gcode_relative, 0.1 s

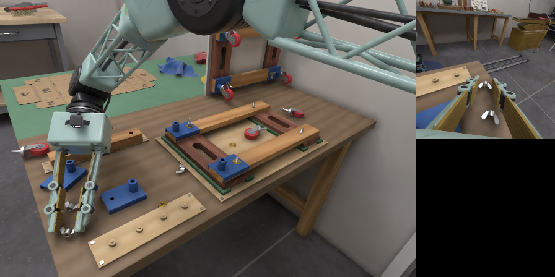R 808 399 834, -69 45 -57, 54 84 0, 36. Base. Camera 358 417 1297, 64 -55 -54, -62 -78 7

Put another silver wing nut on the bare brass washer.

G91 G1 X-0.1 Y-3.6 Z22.1 A-0.5 B-0.5 C1.4 S26.5
